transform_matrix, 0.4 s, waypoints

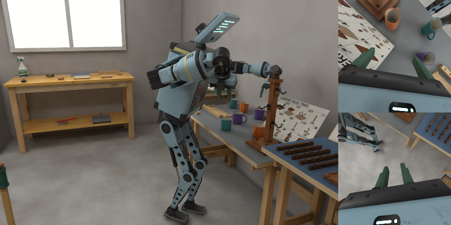R 366 -491 426, 0 45 -89, 100 0 0, 32. L 483 358 255, -12 -42 -90, -97 25 1, 104. Base. Camera 647 -1622 706, -43 86 -29, 89 45 0
right matrix: -0.004 1.000 -0.002 0.366 0.892 0.005 0.452 -0.491 0.452 0.000 -0.892 0.426; gripper: 0.032
left matrix: -0.224 -0.967 -0.122 0.483 -0.872 0.255 -0.418 0.358 0.436 0.012 -0.900 0.255; gripper: 0.104
base: 0.000 0.000 0.000

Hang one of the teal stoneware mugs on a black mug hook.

right matrix: 0.004 1.000 0.002 0.365 0.894 -0.004 0.449 -0.490 0.449 0.000 -0.894 0.426
left matrix: -0.227 -0.966 -0.121 0.481 -0.871 0.257 -0.419 0.357 0.436 0.010 -0.900 0.256
base: -0.070 0.050 -0.002
